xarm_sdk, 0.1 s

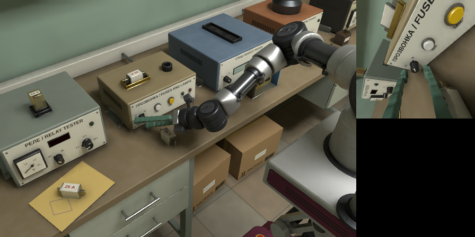R 618 232 52, 80 44 -41, 0 -69 -73, 45. Camera -92 639 776, 59 -46 -66, -62 -78 -1
arm.set_servo_cartesian([618.3, 232.0, 52.4, -119.5, -33.5, -44.0])
arm.set_gripper_position(396)

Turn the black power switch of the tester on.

arm.set_servo_cartesian([613.7, 228.9, 56.6, -119.4, -33.3, -44.0])
